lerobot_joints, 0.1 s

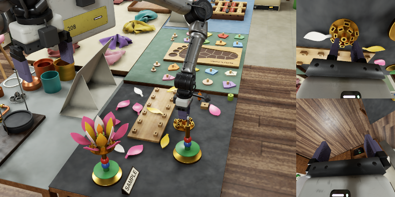R joints 111 64 -86 101 104 -110 39, 469 -390 649, 0 0 -100, 0 100 0, 94. L joints 52 51 -110 102 47 -51 -88, 332 285 69, 0 0 -100, 35 -94 0, 34. Torso joints 553. Base. Camera 1073 -701 975, -58 60 -55, 74 68 -5
{"right_j1.pos": 111.3, "right_j2.pos": 64.3, "right_j3.pos": -86.3, "right_j4.pos": 100.9, "right_j5.pos": 104.0, "right_j6.pos": -110.5, "right_j7.pos": 39.4, "right_grip.pos": 100, "left_j1.pos": 51.7, "left_j2.pos": 50.9, "left_j3.pos": -110.4, "left_j4.pos": 102.2, "left_j5.pos": 46.7, "left_j6.pos": -51.5, "left_j7.pos": -87.7, "left_grip.pos": 37, "t1.pos": 552.8, "forward.pos": 0.0, "left.pos": 0.0, "turn_left.pos": 0.0}

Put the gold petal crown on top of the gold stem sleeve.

{"right_j1.pos": 111.3, "right_j2.pos": 64.3, "right_j3.pos": -86.3, "right_j4.pos": 100.9, "right_j5.pos": 104.0, "right_j6.pos": -110.5, "right_j7.pos": 39.4, "right_grip.pos": 100, "left_j1.pos": 50.4, "left_j2.pos": 50.4, "left_j3.pos": -110.7, "left_j4.pos": 100.3, "left_j5.pos": 46.0, "left_j6.pos": -49.8, "left_j7.pos": -88.1, "left_grip.pos": 37, "t1.pos": 552.8, "forward.pos": -0.1, "left.pos": -0.1, "turn_left.pos": 0.0}
